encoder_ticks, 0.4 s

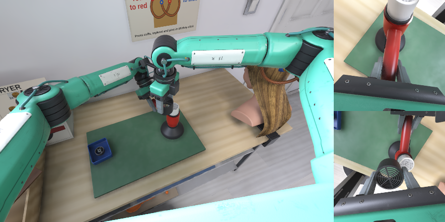R joints 95 29 -94 108 -86 87 -152, 525 -66 243, 0 0 -100, 77 -64 -1, 60. L joints 78 6 -93 51 -61 85 78, 639 -43 107, -46 -35 -82, -62 79 1, 31. Torso joints 630. Base. Head -9 49. Camera 133 -12 667, 64 -10 -76, -15 -99 0
3131,2375,977,3274,1068,3037,321,60,2934,2120,985,2625,1349,3013,2938,31,630,0,0,2048,1950,2608

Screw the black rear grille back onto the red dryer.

3115,2419,964,3231,1052,3024,176,55,2933,2120,985,2623,1350,3013,2936,0,631,0,0,2048,1949,2608
